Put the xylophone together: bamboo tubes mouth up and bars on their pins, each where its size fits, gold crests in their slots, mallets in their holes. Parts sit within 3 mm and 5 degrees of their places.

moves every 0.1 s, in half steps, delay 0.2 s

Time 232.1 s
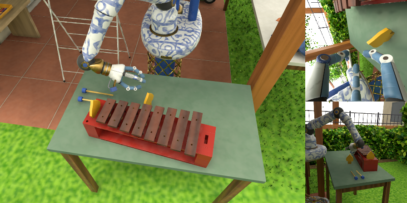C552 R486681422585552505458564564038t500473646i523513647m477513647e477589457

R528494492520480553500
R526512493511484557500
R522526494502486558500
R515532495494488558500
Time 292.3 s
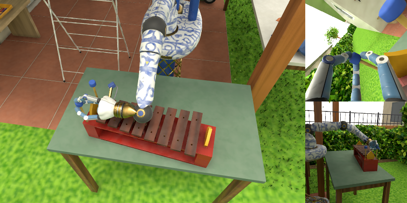C552 R429667377402505519504600496023t500480647i517510647m484510646e501624435

R502500498
R505498497502498502500i492493496
R505498497503498505500
R505498497503500505500t500508497i493494496m506495497
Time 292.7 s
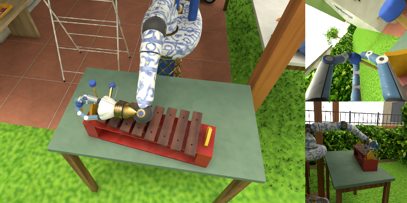C552 R429667377402504519503600497023t500480647i517510647m484510646e502624435

R505498497503500505500t500507498i494495497m504496498
R505500497503500505500
R502504498i494494497
R500504500
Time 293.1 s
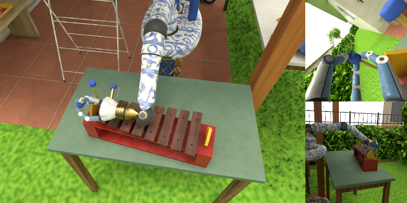C552 R430667376402500519500600499023t500480647i517510647m484510646e503627434

hold
Rt500508497m506496497
R500502500i493494496m507495496
Rt500509496i492493496
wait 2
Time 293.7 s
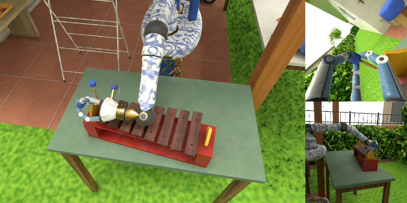C552 R430667376402499519499600500023t500479648i517510647m484509646e503628434

Rt500500501i502501500m498501500
hold
Rt500501500
Rt500502499i502501500m498501500
hold
